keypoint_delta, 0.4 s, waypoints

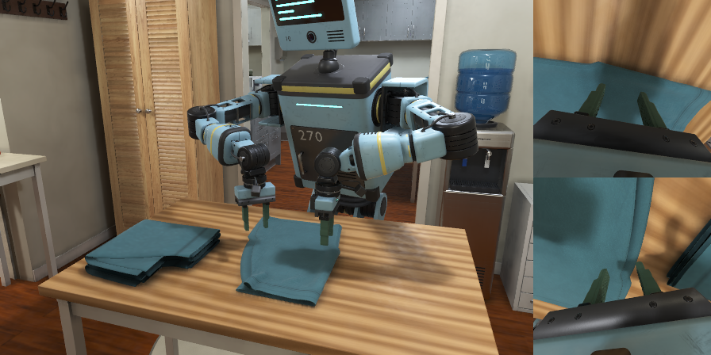R -37 476 1152, 2 100 1, -95 2 -30, 48. L 160 472 1057, 0 100 -1, -33 -1 -94, 58. Base. Camera 551, 0 28 96, 100 1 0

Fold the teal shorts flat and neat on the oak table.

R498524488504500475498500522 L509494539503502505500500497
